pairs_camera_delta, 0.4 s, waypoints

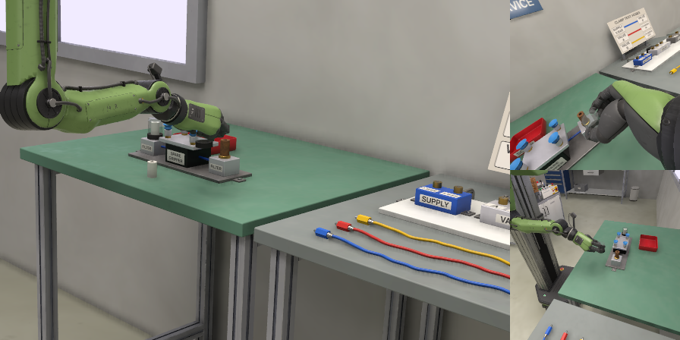R -112 -88 1888, -3 35 94, 100 3 2, 30, tips 15 23 124, 24 67 126, 6 69 125, -10 43 56. Base. Camera 1354, 4 -97 -25

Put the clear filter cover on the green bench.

position x=-12 y=+66 z=+3 rotation rx=+0.1 ry=-0.2 rz=+0.1 grip=-14 thumb thumb_x=+2 thumb_y=+12 thumb_z=-2 index index_x=-1 index_y=-7 index_z=-1 middle middle_x=+0 middle_y=-3 middle_z=-1 ring ring_x=+0 ring_y=+0 ring_z=+0 | base forward=+0 left=+0 turn_left=+0.0
